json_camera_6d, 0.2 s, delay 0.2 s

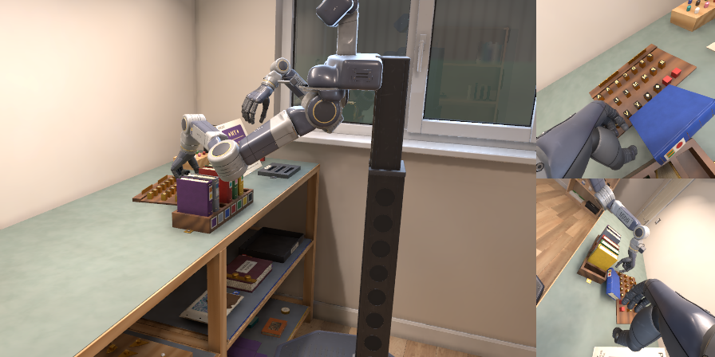R -45 -231 1982, -16 94 30, -63 14 -76, 42, tips 15 18 124, 21 75 125, 4 75 125, -12 76 122, -28 78 109. L -268 14 1785, 34 88 33, 86 -15 -48, 17, tips 15 -25 124, 15 -69 125, 7 -43 74, -10 -40 66, -21 -39 60. Base. Camera 590, 2 -96 -28
{"right": {"position": [-0.045, -0.231, 1.982], "rotation": [0.757, 0.310, -0.575, -0.634, 0.137, -0.761], "gripper": 0.042, "thumb": [0.015, 0.018, 0.124], "index": [0.021, 0.075, 0.125], "middle": [0.004, 0.075, 0.125], "ring": [-0.012, 0.076, 0.122], "little": [-0.028, 0.078, 0.109]}, "left": {"position": [-0.268, 0.014, 1.785], "rotation": [0.370, -0.444, 0.816, 0.865, -0.155, -0.477], "gripper": 0.017, "thumb": [0.015, -0.025, 0.124], "index": [0.015, -0.069, 0.125], "middle": [0.007, -0.043, 0.074], "ring": [-0.010, -0.040, 0.066], "little": [-0.021, -0.039, 0.060]}, "base": [0.000, 0.000, 0.000]}

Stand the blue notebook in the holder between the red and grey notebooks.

{"right": {"position": [-0.045, -0.231, 1.983], "rotation": [0.757, 0.310, -0.574, -0.634, 0.138, -0.761], "gripper": 0.042, "thumb": [0.015, 0.018, 0.124], "index": [0.021, 0.075, 0.125], "middle": [0.004, 0.075, 0.125], "ring": [-0.012, 0.076, 0.122], "little": [-0.027, 0.078, 0.110]}, "left": {"position": [-0.267, 0.050, 1.798], "rotation": [0.371, -0.444, 0.816, 0.864, -0.156, -0.478], "gripper": 0.017, "thumb": [0.015, -0.024, 0.124], "index": [0.015, -0.069, 0.125], "middle": [0.007, -0.043, 0.074], "ring": [-0.010, -0.040, 0.066], "little": [-0.021, -0.039, 0.059]}, "base": [0.000, 0.000, 0.000]}
